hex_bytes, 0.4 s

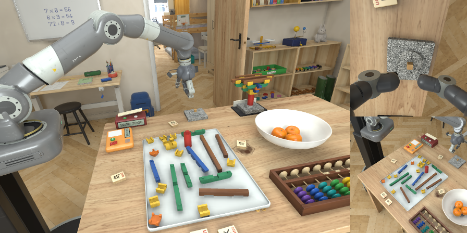R 44 408 1061, 5 100 7, -24 -6 97, 22, tips 0 -24 158, 30 125 157, 0 22 160, -30 125 157. Base. Camera 552, -3 45 89, 100 7 0

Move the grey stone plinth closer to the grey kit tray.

69E839AE67DA7DB86DDA5800800800800800800800800800800800800800800800
